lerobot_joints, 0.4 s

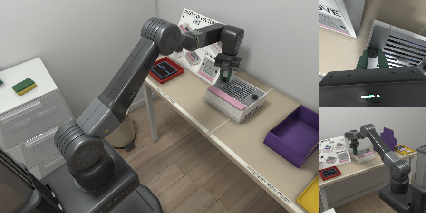R joints 0 67 34 0 79 -17, 784 -59 94, 0 0 -100, 29 -96 0, 24. Torso joints 425. Camera 25 -478 765, 43 55 -72, 73 -68 -7
{"j1.pos": -0.5, "j2.pos": 67.2, "j3.pos": 33.9, "j4.pos": 0.1, "j5.pos": 78.7, "j6.pos": -16.7, "grip.pos": 22, "t1.pos": 425.2}

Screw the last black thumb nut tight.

{"j1.pos": -0.5, "j2.pos": 67.2, "j3.pos": 34.0, "j4.pos": 0.0, "j5.pos": 78.6, "j6.pos": 37.4, "grip.pos": 9, "t1.pos": 425.2}
